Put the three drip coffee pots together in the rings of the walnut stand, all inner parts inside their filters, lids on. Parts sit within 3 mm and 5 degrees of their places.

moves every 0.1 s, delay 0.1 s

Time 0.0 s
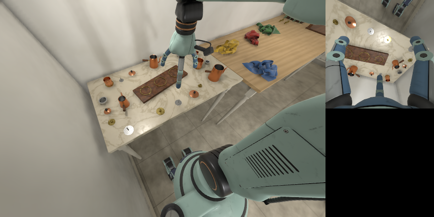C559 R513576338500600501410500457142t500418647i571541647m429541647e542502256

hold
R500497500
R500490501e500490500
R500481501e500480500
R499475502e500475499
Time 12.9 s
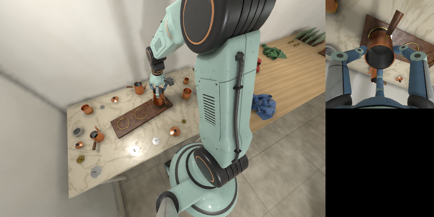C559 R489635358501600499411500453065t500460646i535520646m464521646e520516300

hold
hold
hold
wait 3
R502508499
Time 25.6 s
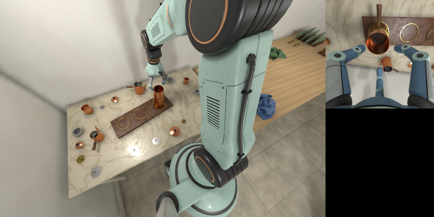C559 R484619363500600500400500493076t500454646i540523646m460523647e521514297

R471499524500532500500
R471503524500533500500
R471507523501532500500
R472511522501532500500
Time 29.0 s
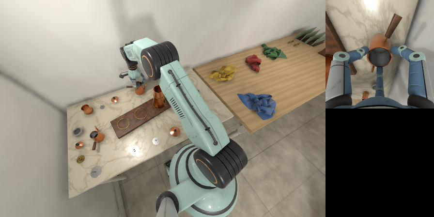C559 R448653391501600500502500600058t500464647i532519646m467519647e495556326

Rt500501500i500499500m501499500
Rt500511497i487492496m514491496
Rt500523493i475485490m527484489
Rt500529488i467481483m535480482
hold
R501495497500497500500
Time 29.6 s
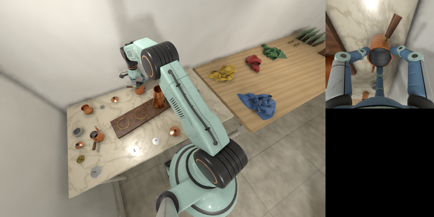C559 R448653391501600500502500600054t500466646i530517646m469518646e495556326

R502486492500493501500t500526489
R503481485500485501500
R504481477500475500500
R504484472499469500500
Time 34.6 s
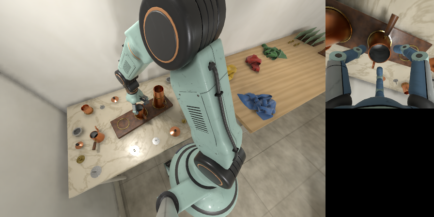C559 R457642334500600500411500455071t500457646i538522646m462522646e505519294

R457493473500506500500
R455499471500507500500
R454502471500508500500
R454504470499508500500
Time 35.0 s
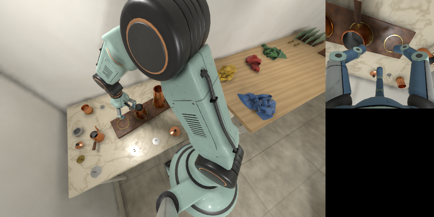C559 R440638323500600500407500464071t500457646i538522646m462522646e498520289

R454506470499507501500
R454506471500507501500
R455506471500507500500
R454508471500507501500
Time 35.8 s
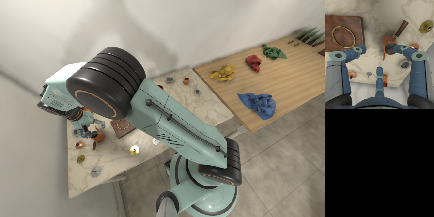C559 R402644298501600500401501485071t500457646i538522646m462522646e473537279

R491510495
R499508500
R501503501
hold
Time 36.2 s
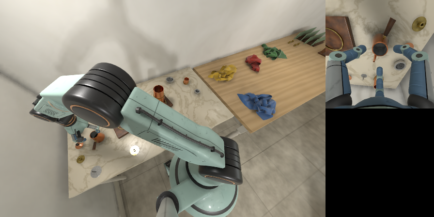C559 R394648294500600500401500489071t500457646i538522646m462522646e469542278

R500500500500501500500
hold
hold
R500511499t500504500i496497500m504498500
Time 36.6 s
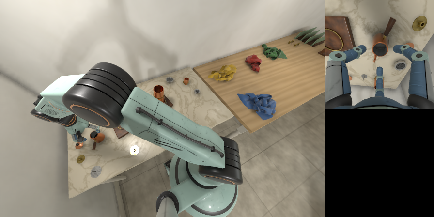C559 R394648294500600500401500490071t500457646i538522646m462522646e469542278

R500522498
R499524498t500504500i496498500m504498500
R500520499t500507499i492495498m509495498
R500512500t500501500i499500500m501500500
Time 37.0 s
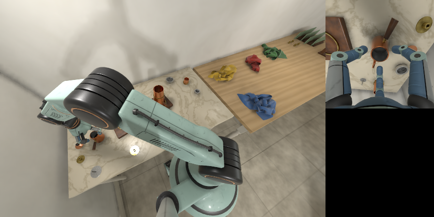C559 R394655293500600500401500490063t500460646i534520646m465520646e467546278

Rt500508499i489494498m510494498
Rt500498501i503502501m497502501
Rm497502501
Ri506503501
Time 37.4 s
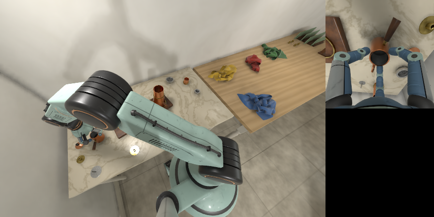C559 R394658293500600500401500490049t500466646i528516645m472516645e466547279

Rt500505500i497498500m503498500
Rt500505500i496498500
Rt500505500i496498500
Rt500505500i496498500m504498500
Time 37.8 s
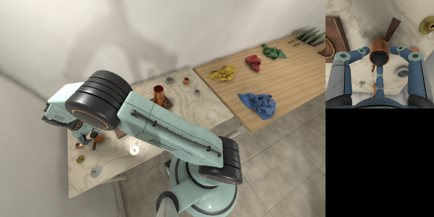C559 R394658293500600500401500490054t500465647i531518646m469518646e466547279

Rt500505500i496498500m504498500
Rt500501500i496498500m504498500
Rt500503499i498499499m502498499
Rt500514495i485491494m515490494
Rt500524490i474485486m527484486
Rt500528486i468481481m533481480
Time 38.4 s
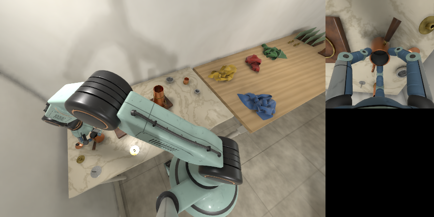C559 R394658293500600500401500490044t500471647i526515646m474516646e466547279

R501495501500499500500t500527487
R505483503500497500500t500526488i469482482m532481481
R513473507500495500500t500525488
R526472515499492500500
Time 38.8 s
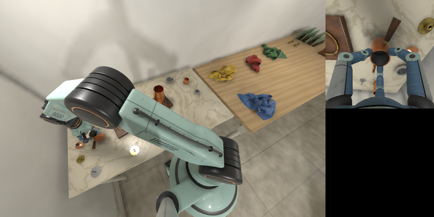C559 R396653294500600500401500487042t500473646i525515646m475516646e467545279

R538477523499488500500
R544484527500487500500
R545491527500487499500
R546495528500487499500
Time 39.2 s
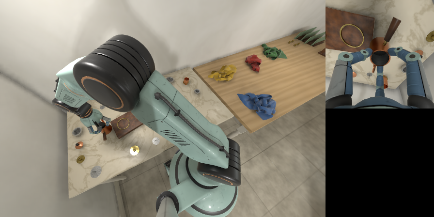C559 R412645304499600500405499470042t500473646i525515646m475516646e479532282

R544497526500488499500
R535498521500490499500
R525500515500493500500
R512504507
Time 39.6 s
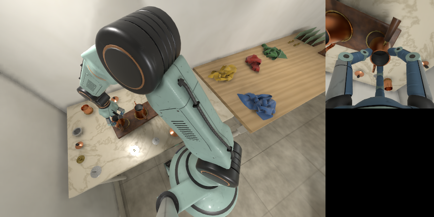C559 R429644315500600499411499454042t500473646i525515646m475516646e489525287

R503506501
R499504500
R499502500500500499500
hold
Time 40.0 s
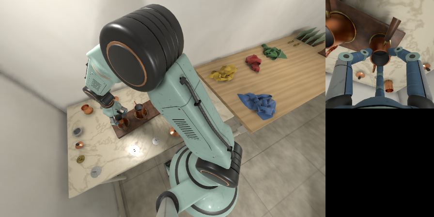C559 R431645316500600499412500453042t500473646i525515646m475516646e491525288

Ri468483482
hold
hold
hold
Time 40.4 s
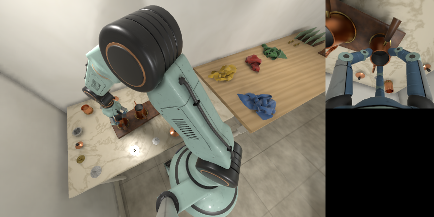C559 R431646316500600499412500453042t500473646i525515646m474515646e490525288

R500508499500502500500
R500515499500503500500
R499514499500502500500
R499509500
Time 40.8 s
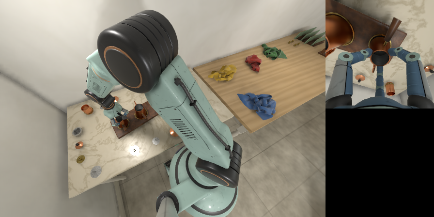C559 R431650315500600499411500455042t500473646i525515646m474515646e489527289

R500507500
R501506500
hold
hold
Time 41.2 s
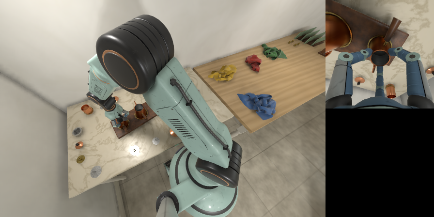C559 R431653315500600499411500455041t500473646i525515646m474515646e487528290

R500501500t500519492i475486487m525485487
Rt500507498i491495497m509495497
Rt500499500i501500500m499500500
Rt500497500i502502500m498501500
Rt500496500i504502500m496502500
Rt500493500i506503500m494503500
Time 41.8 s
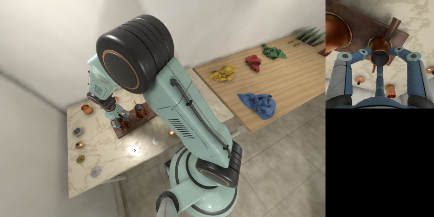C559 R431653315500600499411500455047t500470646i527516646m472517646e487528290

Ri504502500
Rm498501500
R500498500
R500487500
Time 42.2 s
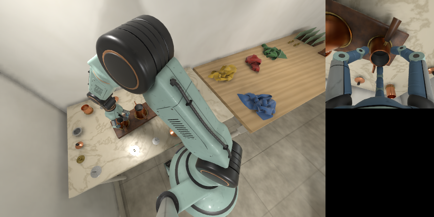C559 R431653315500600499411500455058t500463646i532519646m467519646e487528290

R500478500
R500483500
hold
hold
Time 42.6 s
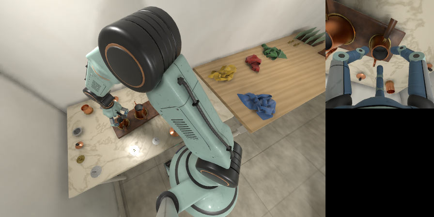C559 R431646315500600499411500455058t500463646i532519646m468519646e489525288

hold
R505493492500501500500t500505500i496497500m504497500
R510486482500502500500t500511500i491494500m510494500
R517486470500503500500t500511500i491495500m510494500
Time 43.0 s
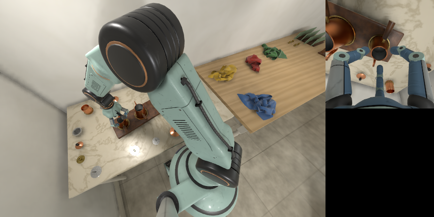C559 R432645314500600499410500456056t500464646i531518646m468519646e491524287

R521491462500504500500t500510500i491495500m510494500
R523496459500505500500t500506498i492496497m508495497
R524501457500505500500t500503500i498499500m503498500
R524508457500505499500t500505498i493496497m507496497
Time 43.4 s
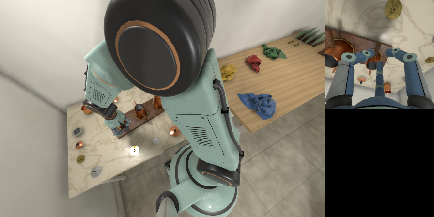C559 R442641297500600500407500462028t500478645i519511645m481511645e498516279

R523514459499505499500t500514494i483490492m518490491
R520522463499504500500t500501500i498499500m502499500
R517528469500504500500t500506498i492495497m508495496
R512529479500504499500t500491505i510506506m489506506
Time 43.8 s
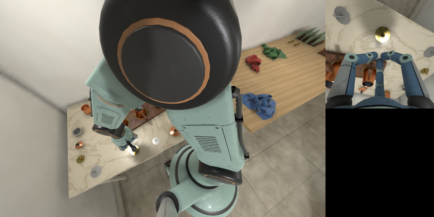C559 R452649280500600500405500468010t500485643i511506642m490506642e500513272

R507527487499503500500t500493503
R503519495
R501510499
R501505500500500500500
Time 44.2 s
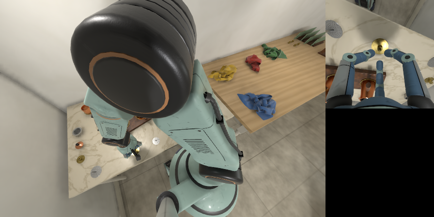C559 R455659275500600500404500472026t500478646i518511647m482510647e493517272

R500502500
hold
hold
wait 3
R500510500
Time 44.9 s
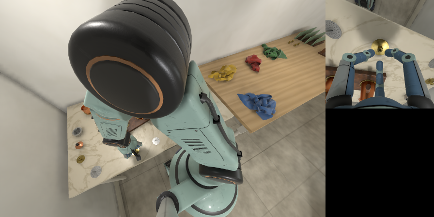C559 R455659275500600500404500472028t500478646i519511647m481511647e492518272

R500519499
R500521499
R500517500
R500510500
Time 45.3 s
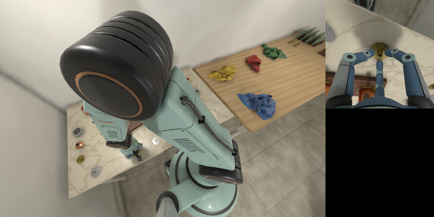C559 R455667274500600499404500472028t500478646i519511647m481511647e487522273

R500504500
hold
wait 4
Rt500504500i495497500m505497500
hold
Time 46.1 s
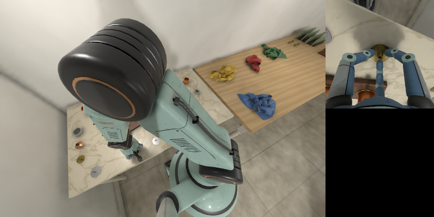C559 R455669274500600499404500472028t500478646i519511647m481511647e485524274

Rt500504501i495497500m505497500
Rt500504501i495497500m505497500
Rt500505500i495497500m505497500
Rt500506500i495497500m505497500
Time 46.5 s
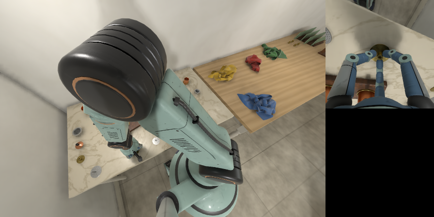C559 R455669274500600499404500472017t500482647i514508647m486508647e485524274

Ri499500499m501500499
Rt500504498i494497497m506497497
Rt500507496i490494494m510494494
Rt500509495i487492492m513492492
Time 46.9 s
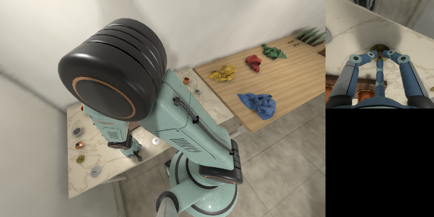C559 R455669274500600499404500472011t500486647i512507647m488507647e485524274

hold
Ri488493493m512493493
R496494498
R490484494t500509495
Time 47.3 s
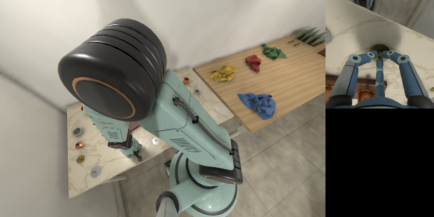C559 R455669274500600499404500472010t500486647i511507647m489507647e485524274

R479478488
R466478481
R458480476
R454482475
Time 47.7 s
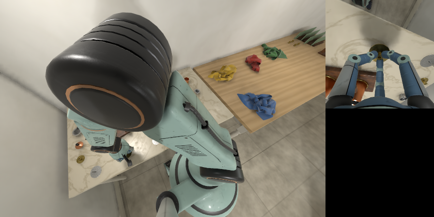C559 R445661269500600500404500472010t500486647i511507647m489507647e487521269

R454485475
R455487475
R454488474
R454489474
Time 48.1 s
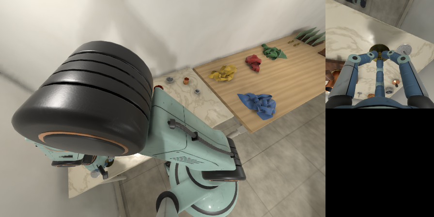C559 R425654258500600500404500472010t500486647i511507647m489507647e482525262

R457493476
R465497481
R477501487
R490505495i489492494m511492494
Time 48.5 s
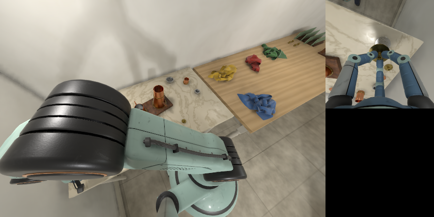C559 R406651247501600500404501472010t500486647i511507647m489507647e474532256

R498506499
hold
hold
hold
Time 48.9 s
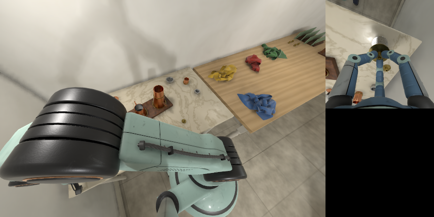C559 R405653246500600500404500472010t500486647i511506647m489506647e471535255

hold
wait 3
R500506500
R499511500
R499511500
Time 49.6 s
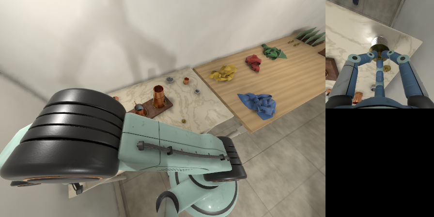C559 R405654246500600500404500472010t500486647i511506647m489506647e471535255

R499510499
R500512500
R500515500
R500518500
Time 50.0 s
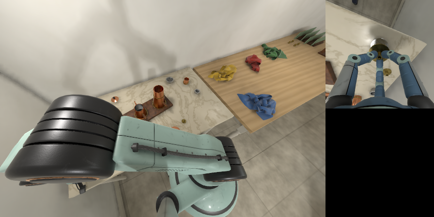C559 R404659246500600500404500472010t500486647i511506647m489506647e469538255

R500518500
R500517500
R500515500
R500509500
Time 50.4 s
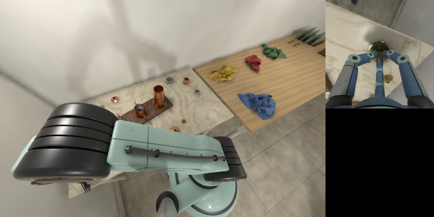C559 R404668246500600500404500472010t500486647i511506647m489506647e466542255

R500502500
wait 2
Rt500507497i492495496m508494496
Rt500502499i497498499m503498499
Rt500499500i501501500m499501500
Rt500497500i503502500m497502500
Rt500496500i504502500m496502500
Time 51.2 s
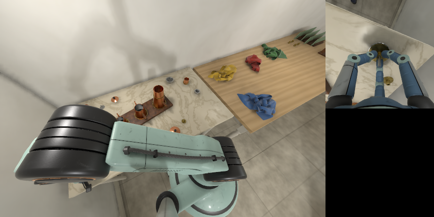C559 R404669246500600500404500472012t500485647i512507647m489507647e465543255

hold
Rt500499500i503501500m497502500
hold
R500499500i500501500
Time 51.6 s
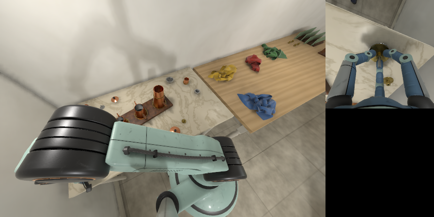C559 R405669246500600500404500472020t500481647i516509647m485509647e465544255

R500492500
R501485500
R502482500
R502484500
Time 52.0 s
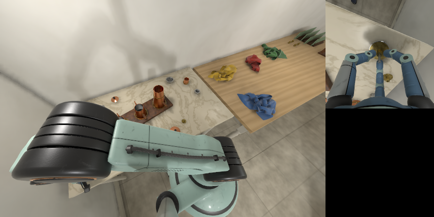C559 R405665246500600500404500472021t500481647i516509647m484510647e466541255

R500491500
R500498500
R500500500
hold
Rt500506500i495497500m505497500
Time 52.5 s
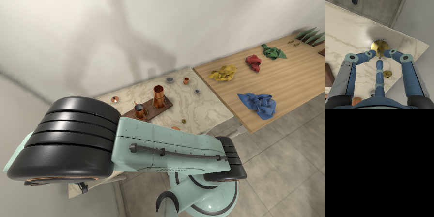C559 R405661246500600500404500472021t500481647i516510647m484510647e468539255

hold
Rt500506499i494496499m505497499
Rt500506499i494496499m506497499
Rt500505500i495497500m505497500
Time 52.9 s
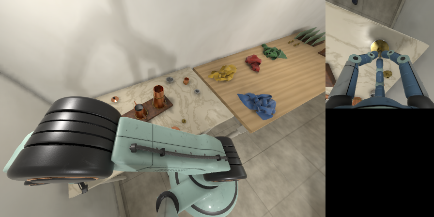C559 R405661246500600500404500472009t500488646i510506647m489507647e468539255

Rt500504500i495497500m504497500
Rt500500499i498499499m501499499
Rt500503498i494497496m505497496
Rt500506496i491495493m509495494
Ri492495495
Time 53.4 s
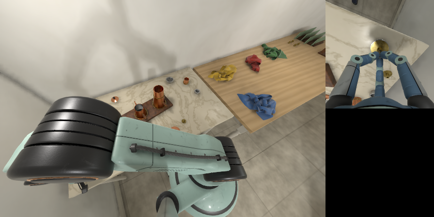C559 R405661246500600500404500472003t500491646i508505647m491505647e468539255

Rt500506497m508496496
hold
R501498501
R505490506
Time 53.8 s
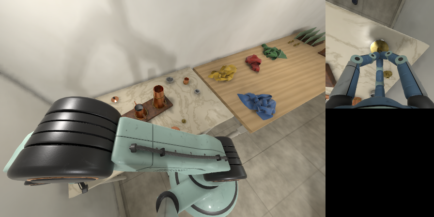C559 R405661246500600500404500472001t500491646i507504646m492505646e468539255

R510481513
R518475523
R525475532
R528476537
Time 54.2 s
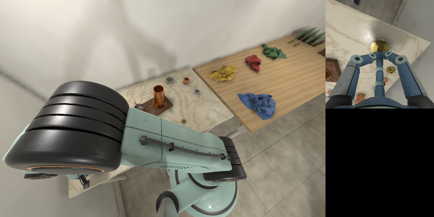C559 R409654251500600500404500472001t500491646i507504646m492505646e473532258

R529477538
R530478538
R530479538
R530479538
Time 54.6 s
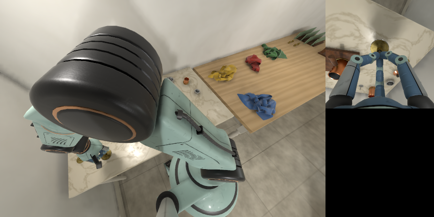C559 R422644268499600499404499472001t500491646i508504646m492505646e486522267

R530479539
R529481538
R530481539
R530481539
